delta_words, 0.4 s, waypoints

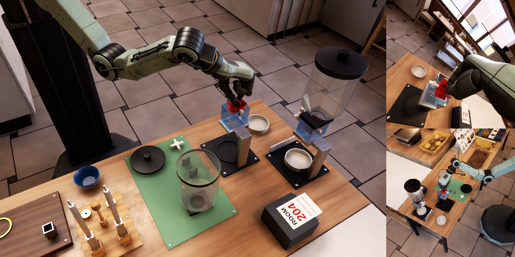R 141 604 700, 18 98 -8, 93 -14 33, 0, tips 19 46 148, 22 62 150, 8 54 76, -14 51 68. Camera 878, 0 73 69, 100 0 0

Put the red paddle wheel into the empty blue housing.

R down 33 tipaway 0t502513496i503486495m500499500r500500500
